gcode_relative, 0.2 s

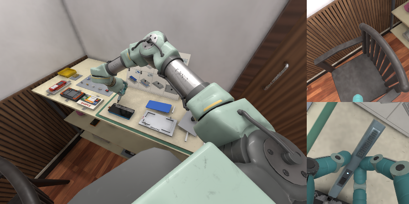R 666 -190 93, 36 -43 -83, -82 -57 -5, 9, tips 0 -19 146, 6 7 143, -6 7 143. L 353 490 335, 79 20 -58, 35 -92 16, 142, tips 0 82 147, 71 -41 147, -71 -41 147. Base. Head -33 47. Camera 93 -43 577, 57 -38 -73, -55 -83 0

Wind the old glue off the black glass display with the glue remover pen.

T1 G91 G1 X-3.0 Y-2.6 Z0.7 A0.0 B0.0 C0.0 S0.0
